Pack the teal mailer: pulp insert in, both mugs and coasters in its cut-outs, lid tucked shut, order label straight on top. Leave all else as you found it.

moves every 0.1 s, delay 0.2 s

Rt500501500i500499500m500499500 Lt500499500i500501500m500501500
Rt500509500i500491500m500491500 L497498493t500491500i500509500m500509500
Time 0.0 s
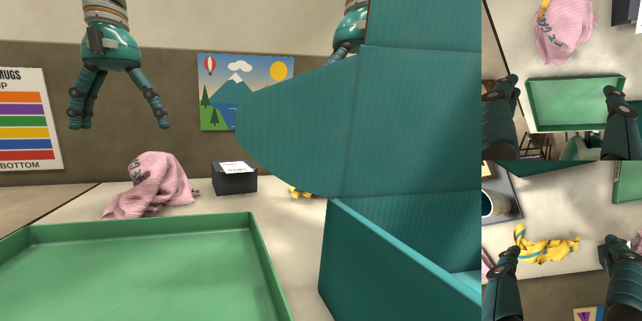C513 R554492345501600500400501497126t500425646i512574647m488574647e600444288 L445502336500600499600500502126t500575645i512426647m488426647e392454284 E499513

Rt500512500i500488500m500488500 L493495483t500488500i500512500m500512500
Rt500511500i500489500m500489500 L488491471t500489500i500511500m500511500
Rt500508499i500490499m500490499 L484488459t500492500i500511500m500511500
Rt500507500i500489500m500489500 L482486453t500493500i500511500m500511500
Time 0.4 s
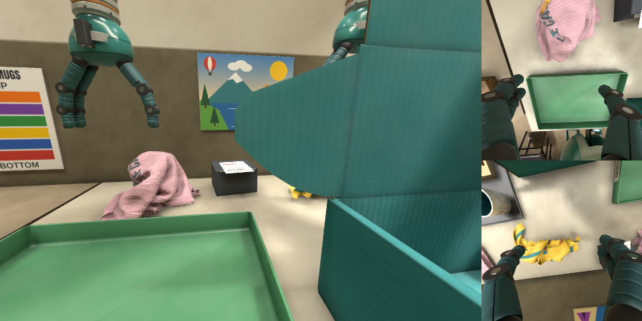C513 R554492345501600500400501497108t500436646i512562647m488562647e600444288 L442499329500600500600500502109t500564646i512438647m488438647e387453280 E499513

Rt500506500i500489500m500489500 L481486450t500494500i500511500m500511500
Rt500506500i500488500m500488500 L480486449t500494500i500511500m500511500
Rt500507500i500489500m500489500 L479485449t500494500i500511500m500511500
Rt500508500i500489500m500489500 L480485450t500493500i500511500m500511500
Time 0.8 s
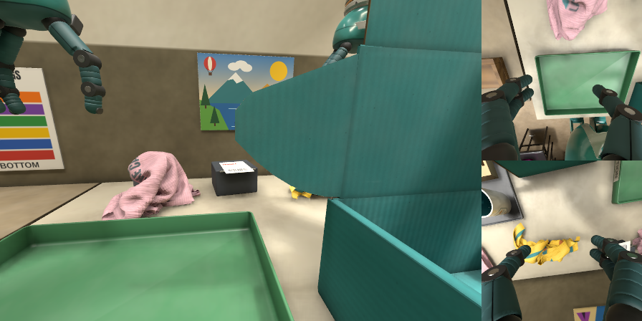C513 R554492345501600500400501497088t500444646i512549647m488549647e600444288 L434493307500600500600500502089t500556646i512450647m488450647e375449264 E499513

Rt500508500i500488500m500488500 L480485450500500500500t500492500i500511500m500511500
Rt500509500i500488500m500488500 L481485450t500491500i500512500m500512500
Rt500509500i500495500m500495500 L482486453t500491500i500512500m500512500
Rt500509500i500495500m500495500 L485489462t500491500i500512500m500512500
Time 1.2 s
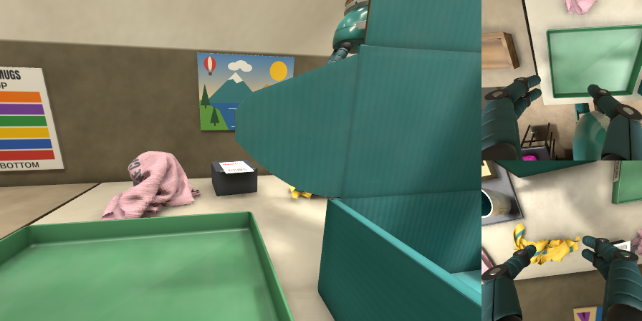C513 R554492345501600500400501497065t500453646i512536647m488536647e600444288 L425487285500600501600500502067t500547646i512463647m488463647e366444242 E499513

Rt500511500 L489492473t500491500i500506500m500506500
Rt500503499i500495499m500495499 L494495485t500489500i500506500m500506500
Rt500513497i500488497m500488497 L498498495t500488500i500504500m500504500
Rt500502500i500498500m500498500 Li500501500m500501500
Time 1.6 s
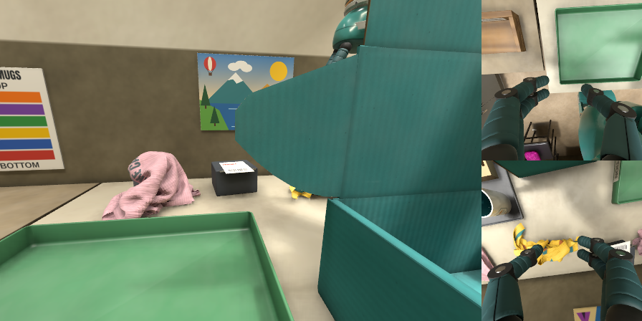C513 R554492345501600500400501497049t500464646i512531647m488531647e600444288 L420483273500600501600500502046t500536646i512473647m488473647e364442227 E499513

Rt500511498i500495499m500495499 Lt500491498i500508498m500508498
Rt500498501i500506501m500506501 Lt500495500i500501500m500501500
R500495500 L500496500t500493498i500506499m500506499
R500485499501500500500e499495499 L500488499501500500500t500499500i500498500m500498500e501488496
